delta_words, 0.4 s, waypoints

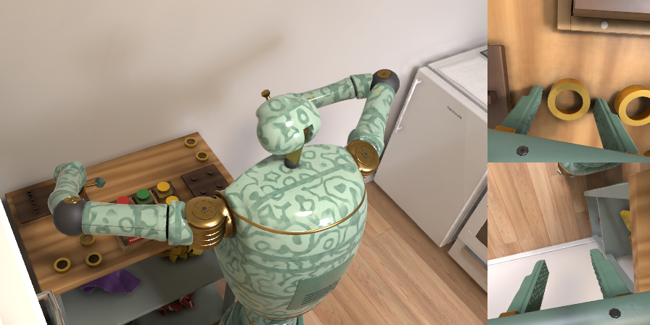R 258 1246 1288, -1 100 0, -86 -1 -52, 53. L -391 1361 1037, 0 100 1, 37 1 -93, 63. Base. Camera 2238, 7 71 70, 100 -10 0

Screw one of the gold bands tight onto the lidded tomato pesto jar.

L down 1 tipaway 0 close 40 B500500500
